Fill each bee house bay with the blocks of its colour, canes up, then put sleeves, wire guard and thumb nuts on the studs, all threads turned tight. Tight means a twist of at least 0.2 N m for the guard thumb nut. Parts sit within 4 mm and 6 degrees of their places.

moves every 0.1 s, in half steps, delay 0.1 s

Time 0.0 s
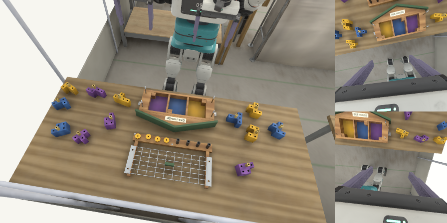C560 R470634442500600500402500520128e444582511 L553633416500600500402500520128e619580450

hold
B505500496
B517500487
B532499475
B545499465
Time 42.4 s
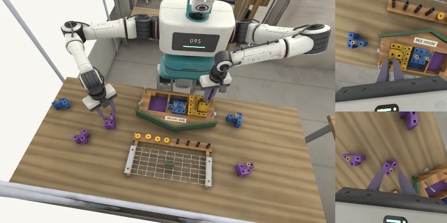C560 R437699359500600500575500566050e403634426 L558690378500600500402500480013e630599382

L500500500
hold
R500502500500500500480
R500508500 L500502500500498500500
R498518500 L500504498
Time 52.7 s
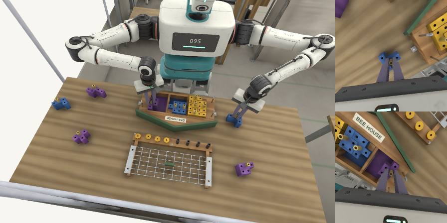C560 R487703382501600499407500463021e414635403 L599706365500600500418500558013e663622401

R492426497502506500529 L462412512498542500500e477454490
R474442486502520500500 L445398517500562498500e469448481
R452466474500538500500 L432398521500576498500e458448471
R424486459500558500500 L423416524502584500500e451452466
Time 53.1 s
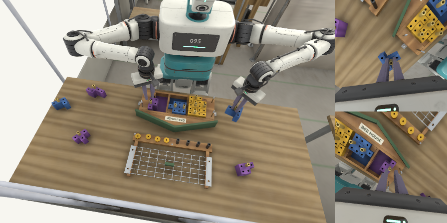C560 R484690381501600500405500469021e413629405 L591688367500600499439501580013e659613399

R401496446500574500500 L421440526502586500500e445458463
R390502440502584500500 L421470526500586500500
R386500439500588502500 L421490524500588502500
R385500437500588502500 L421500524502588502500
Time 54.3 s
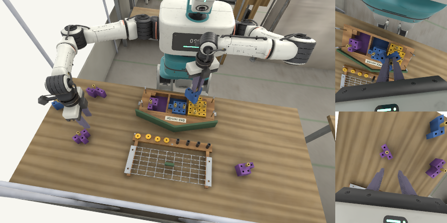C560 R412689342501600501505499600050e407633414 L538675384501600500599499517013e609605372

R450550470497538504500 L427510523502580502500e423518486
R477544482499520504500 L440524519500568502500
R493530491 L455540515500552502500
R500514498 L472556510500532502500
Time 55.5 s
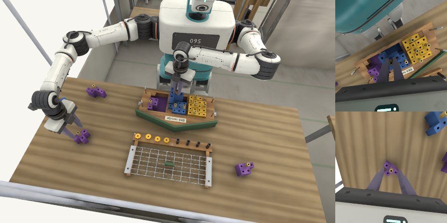C560 R403699336500600500529500596050e409635411 L521691390500600500588500453013e592616367

hold
R500508500500500500480 L500500500
R500518500 L500502500
R498528500 L498508500
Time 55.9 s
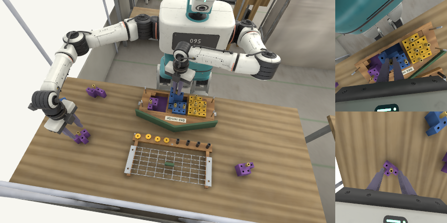C560 R403700336500600500529500596050e409635411 L521691390500600500588500452013e592616367

R498532500 L500514500e500500500
R500528500 L502518498
R502520500 L503520496
R500510500 L502518498
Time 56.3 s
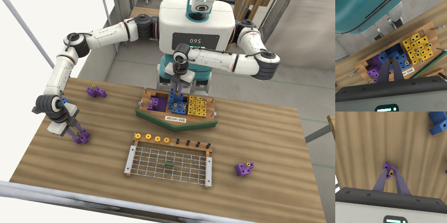C560 R402706336500600500529500596030e409637411 L521693389500600500588500452013e592617367

L502514500
L500508500
hold
hold
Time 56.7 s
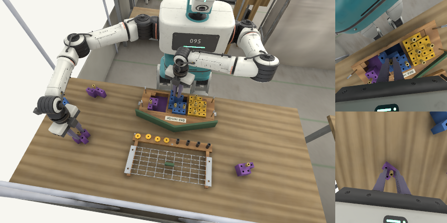C560 R402707336500600500529500596030e409637411 L521697389500600500588500452013e592619367

hold
R500500500500500500470 L500510500
L500522500
L500526502
L500524502
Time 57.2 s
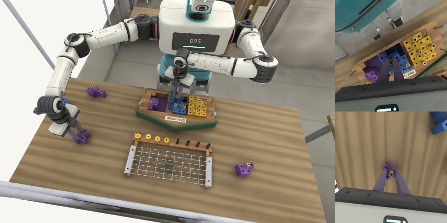C560 R402707336500600500529500596024e409637411 L521700389500600500588500452013e591621366

L500520500
L498514500
L496510499
L498508500
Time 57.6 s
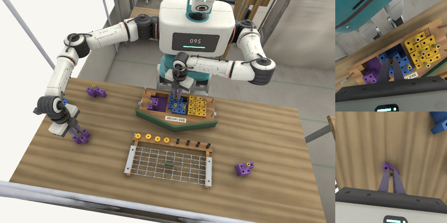C560 R402707336500600500529500596013e409637411 L521704389500600500588500452013e591623366

hold
L500500500502500502500
hold
hold
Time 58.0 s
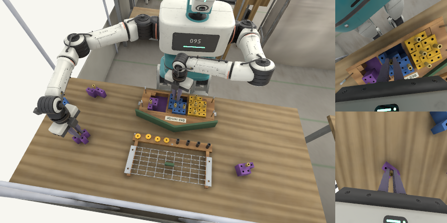C560 R403707336500600500529500596013e409637411 L521704389500600500588500452013e591623366

L500502500500500500510
L500502500500500500508
hold
hold
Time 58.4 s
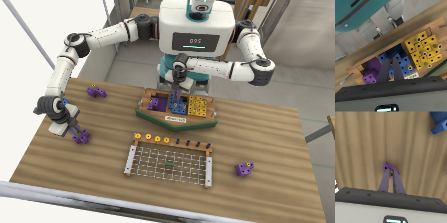C560 R402707336500600500529500596013e409637411 L521704389500600500588500452022e591623366

hold
hold
hold
hold
R502484500 L500484500
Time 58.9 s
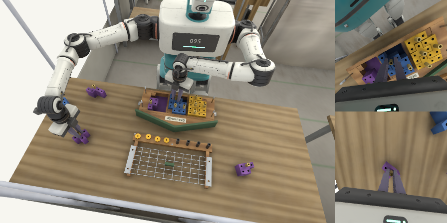C560 R402707336500600500529500596013e409637411 L521704389500600500588500452021e591623366

R508466503500496500500 L500468500
R523438510498484500500 L505456495500498500500e509472506
R544416517500470500500e493472515 L512452488500494500529
R571400528500454500500e493470517 L527464470500484500500
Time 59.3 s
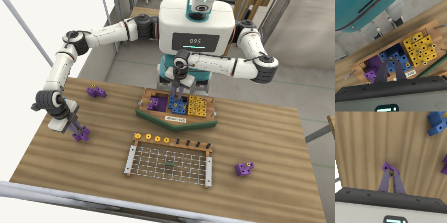C560 R407695338500600499518501598013e408634414 L522696388500600500589500454021e594618367

R594400535502438498500e495472517 L544484450500476500500
R606416544502428498500e499478508 L564498431500466500500
R612436546502424498500e502480502 L574500417500460500500
R616464547502422500500 L581500412500456498500
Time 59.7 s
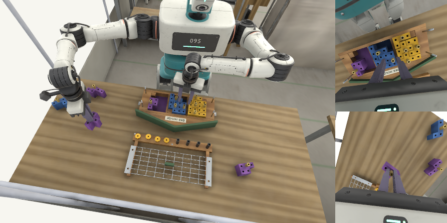C560 R429677347499600499467501595013e407629417 L535694374499600500597501476050e610618367

R616484547502422498500 L581500410500456498500
R616496547502422498500 L582500408498456500500
R618502545502420498500 L582500408498456500500e564502520
R618502545502420498500 L584500408500454498500
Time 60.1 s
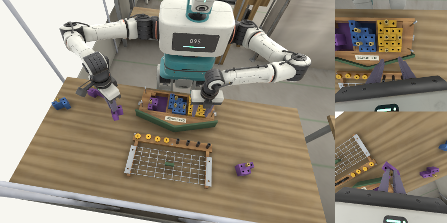C560 R451674356499600499425500566013e408628415 L550694356499600500600501506050e623620370

R618502545502422498500 L582500408500454498500
R618502545502422498500 L581502410498456500500
R616502545502422498500e540480444 L581500410498456500500
R610506544502426498500 L584500408498456498500
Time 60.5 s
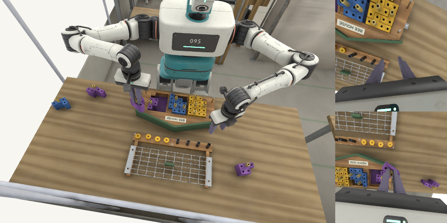C560 R476675366499600499401499513013e413626405 L568694337499600501592501539050e633622374

R601512541502432498500 L582500408498456498500e506502503
R580528531503448496500 L582500408498456500500e498502498
R555544521501464496500 L579498410498456500500e489506492
R530556513500480498500 L572500416498460498500e480508489
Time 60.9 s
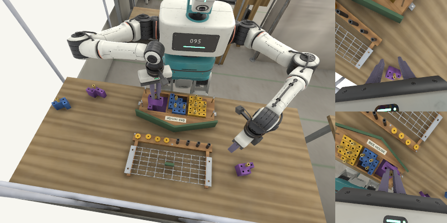C560 R495679373500600500405499469013e423623393 L587694317499600501574500568050e635623374

R512558504 L563502425498464498500
R502544500 L547512445498474500500
R500526500 L530522464498484500500
R500512500 L513524482498492500500
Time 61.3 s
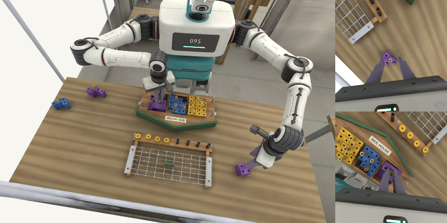C560 R498690374500600500407500463013e425629391 L600696302499600501554500584050e629627371

L501520492
R500500500500498500500 L498512498
L498504500
R500498500500500500500
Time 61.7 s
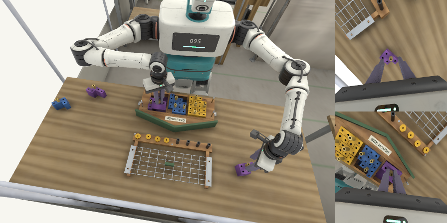C560 R498691374500600500407500462013e425629391 L600699301499600500554500584050e628628371

hold
R500500500 L500500500500500500480
R500502500 L498508500
R500504498500502500500 L498518500500500498500
R500508498 L498526500
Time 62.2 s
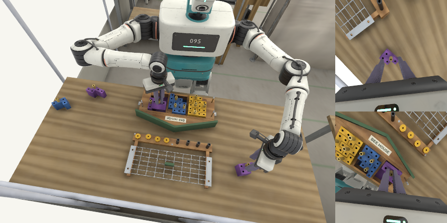C560 R498691374500600500407500463013e425629391 L600700301500600500554500584050e628629370

R500514500 L500530500
R500518502 L500528500
R499520504 L500520500
R498518502 L500510500
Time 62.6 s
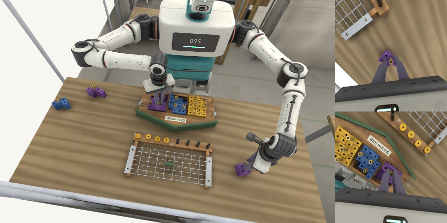C560 R498694374500600500407500463013e424631391 L600706301500600500554499584030e628632370

R500514500
R500508500
hold
L500500500
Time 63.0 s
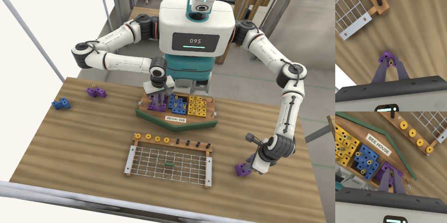C560 R498697375500600500407500463013e424632391 L600707301500600500554500584030e628632370

hold
R500500500 L500500500500500500470
R500510500
R500522500
R500526502
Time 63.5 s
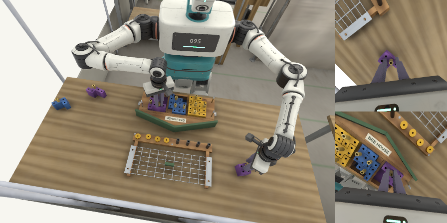C560 R498699375500600500407500464013e424633391 L600707301500600500554500584013e628632370

R500524500
R500520498
R499514496
R498510498
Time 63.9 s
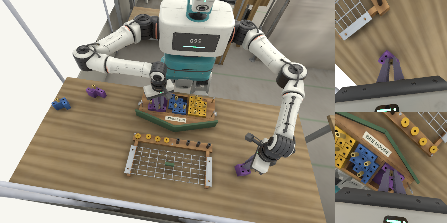C560 R498703374500600500407500463013e424636391 L600707301500600500554500584013e628632370

R498506500
hold
R500500500
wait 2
R500500500500500500510
R500500500500500500508
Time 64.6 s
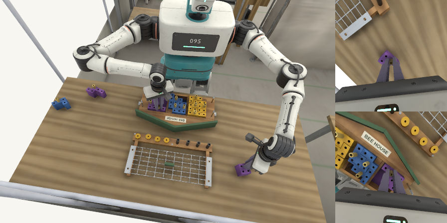C560 R497704374500600500407500464013e424636391 L600707301500600500554500584013e628632370

hold
hold
hold
hold
hold
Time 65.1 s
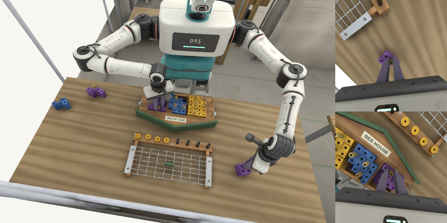C560 R497704374500600500407500464021e424636391 L600707301500600500554500584013e628632370

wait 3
R500486500
R498466500
R492442501502502500500
R483428503502506500529e490460515
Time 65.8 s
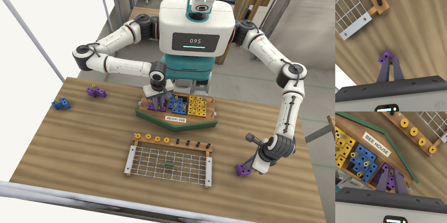C560 R497699374500600500407500464021e423633391 L600707301500600500554500584013e628632370

R458438507504516501500
R433460512506526501500
R408482518508534501500
R391496521510540504500
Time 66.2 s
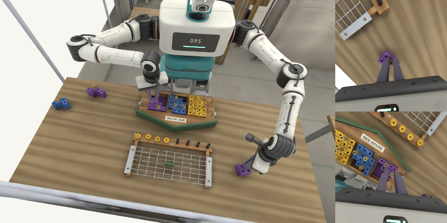C560 R486688376500600503403501478035e414630403 L600707301500600500554500584013e628632370

R382502526512544502500
R382500530510544502500
R383500534510544502500
R384500538510544500500
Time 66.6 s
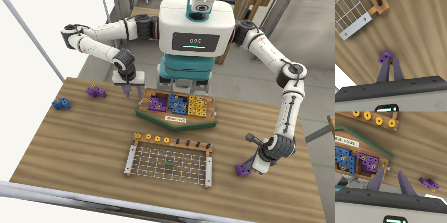C560 R461687382502599510401501510050e403634427 L600707301500600500554500584013e628632370

R385500544510544500500
R385500550510542500500
R386500554511542498500
R388502557509544497500e507518594 Le500498500
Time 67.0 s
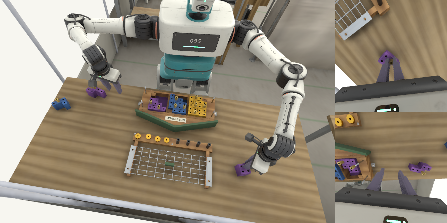C560 R435687392508598516409501542050e401637452 L600707301500600500554500584013e628632370

R391510557509542497500e513522583
R398520554507538497500e513506573
R418536543507530497500e513482557 Le500502500
R442548533504522499500e510482536
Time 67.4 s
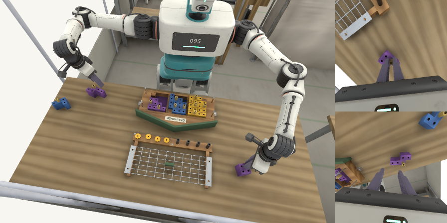C560 R415690403517597517424501565050e403639465 L600707301500600500554500584013e628632370

R467542517502512502500e507488519
R487528506e503494509
R498512500
R500504498500500500500
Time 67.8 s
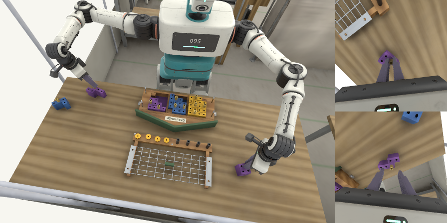C560 R407698408519597517432500573050e404636471 L600707301500600500554500584013e628632370

hold
hold
R500508500500500500480
R498518500
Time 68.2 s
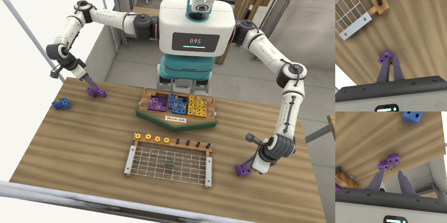C560 R407698408519597517432500573050e404636471 L600707301500600500554500584013e628632370

R498526500
R500530498
R500528500
R500520500
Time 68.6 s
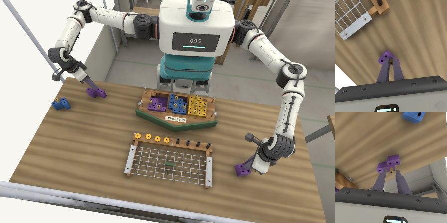C560 R407704408519597518432500573030e404636470 L600707301500600500554500584013e628632370

R500510500
hold
hold
R500500500500500500470
hold
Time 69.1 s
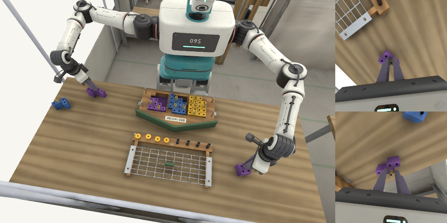C560 R407706408519597517432500573030e404636470 L600707301500600500554500584013e628632370

hold
hold
hold
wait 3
R500488500
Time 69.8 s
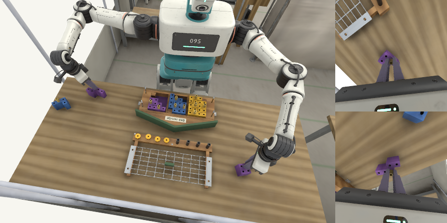C560 R407706408519597517432500573013e404636470 L600707301500600500554500584013e628632370

R504474499
R519456493500498500500
R541438486500496500500e495508483
R571428475500492500500
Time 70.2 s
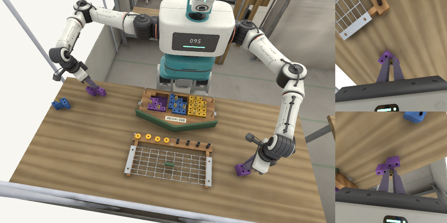C560 R408701407519597517432500573013e404636470 L600707301500600500554500584013e628632370

R597424467500490500500
R613424466502488500500
R623428467502486498500
R626438472501486496500
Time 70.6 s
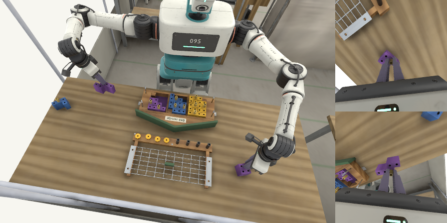C560 R431683400516597519426499567013e401636454 L600707301500600500554500584013e628632370

R627452480501486496500
R629472489500486498500
R631488493500488498500e515484393
R630496501501488496500e525478393
